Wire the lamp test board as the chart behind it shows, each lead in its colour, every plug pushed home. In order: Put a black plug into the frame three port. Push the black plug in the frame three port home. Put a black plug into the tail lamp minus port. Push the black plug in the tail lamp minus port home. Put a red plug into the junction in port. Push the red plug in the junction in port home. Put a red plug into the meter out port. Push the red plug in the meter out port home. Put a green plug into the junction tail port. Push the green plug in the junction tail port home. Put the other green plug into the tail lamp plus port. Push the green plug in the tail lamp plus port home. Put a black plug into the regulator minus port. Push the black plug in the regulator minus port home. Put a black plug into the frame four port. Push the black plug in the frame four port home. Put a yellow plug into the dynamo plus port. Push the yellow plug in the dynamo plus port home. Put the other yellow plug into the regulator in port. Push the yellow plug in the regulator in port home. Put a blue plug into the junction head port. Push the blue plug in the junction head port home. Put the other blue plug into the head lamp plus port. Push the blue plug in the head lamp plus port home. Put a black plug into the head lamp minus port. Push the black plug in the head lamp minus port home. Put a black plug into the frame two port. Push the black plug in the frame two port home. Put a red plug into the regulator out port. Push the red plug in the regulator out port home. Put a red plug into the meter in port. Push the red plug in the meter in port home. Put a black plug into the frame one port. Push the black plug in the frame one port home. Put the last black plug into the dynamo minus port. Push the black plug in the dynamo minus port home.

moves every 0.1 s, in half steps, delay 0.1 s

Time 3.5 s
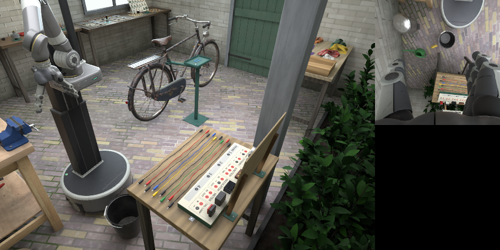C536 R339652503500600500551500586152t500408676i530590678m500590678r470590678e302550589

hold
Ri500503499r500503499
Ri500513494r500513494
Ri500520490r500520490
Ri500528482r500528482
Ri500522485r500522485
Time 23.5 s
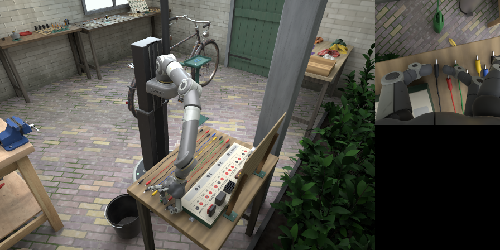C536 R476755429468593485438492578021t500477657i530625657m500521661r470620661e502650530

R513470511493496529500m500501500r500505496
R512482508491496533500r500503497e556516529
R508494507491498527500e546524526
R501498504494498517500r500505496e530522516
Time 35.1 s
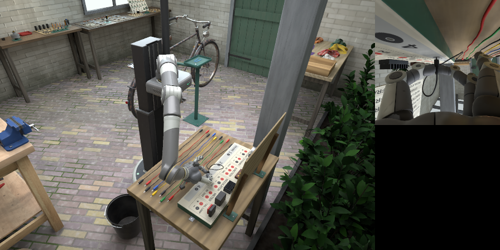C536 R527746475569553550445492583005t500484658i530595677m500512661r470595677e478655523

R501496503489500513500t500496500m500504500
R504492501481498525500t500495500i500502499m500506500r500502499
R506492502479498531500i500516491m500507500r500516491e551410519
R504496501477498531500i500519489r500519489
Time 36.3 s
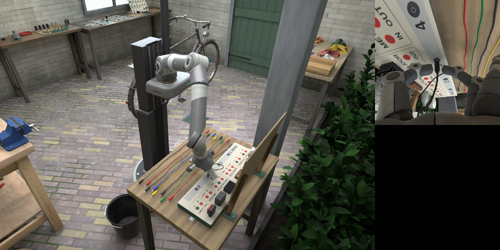C536 R528745475519597515446497584018t500478658i530624657m500520660r470624657e513618543

R505500504479498531500
R503500503481498527500
R503500503486498518500
R502500501493500508500
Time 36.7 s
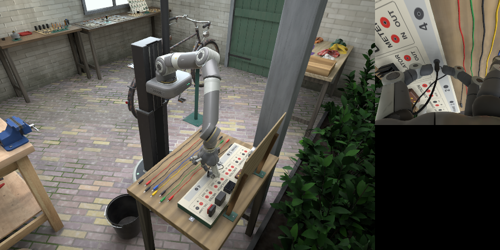C536 R528745476500600502445499584018t500478658i530624657m500520660r470625657e525616553

R498502499499500504500
hold
R502500501
hold
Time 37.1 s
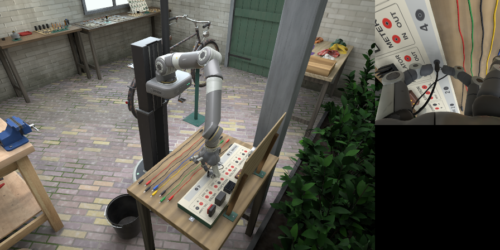C536 R528745475499600501445498584018t500478658i530624657m500520660r470625657e526617554

Rt500504500m500496500
Rt500505500m500495500
hold
Rt500504500m500495500
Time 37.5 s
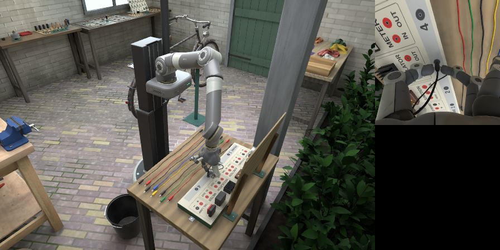C536 R528745475499600501445498584010t500482658i530624657m500516660r470625657e526617554

Rt500503500m500495500
Rt500499500m500499500
Rt500506496i500497503m500489493r500497503
Rt500513491i500494505m500478485r500493506
Rt500519487i500493506m500471478r500493506
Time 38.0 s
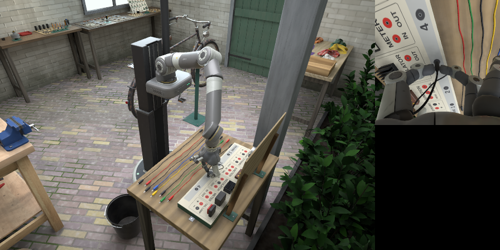C536 R528745475499600501445498584007t500483658i530624657m500513660r470624657e526617554

Ri500492506m500473481r500492506
R500502500t500520487i500492506m500471480r500492506
R500506500i500492506r500492506
R500512500i500492505r500492505
